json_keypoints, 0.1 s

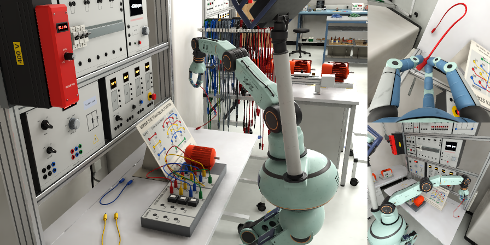R 506 -483 302, 15 -15 -98, 5 99 -14, 5, tips 0 -21 146, 5 1 147, -5 3 147. Base. Camera -168 1511 881, 33 -87 -36, -94 -34 -3
{"arm": {"points": [487.9, -465.5, 419.8, 505.0, -495.8, 304.3, 506.2, -470.7, 300.6], "thumb": [0.0, -20.9, 145.7], "index": [5.2, 1.2, 146.5], "middle": [-5.2, 2.6, 146.8]}, "base": [0.0, 0.0, 0.000]}

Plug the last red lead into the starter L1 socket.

{"arm": {"points": [475.3, -456.9, 493.5, 503.5, -502.9, 385.4, 509.2, -475.8, 379.0], "thumb": [0.0, -9.0, 140.7], "index": [-11.8, -6.8, 134.5], "middle": [12.3, -7.4, 134.8]}, "base": [-0.2, 0.0, 0.000]}
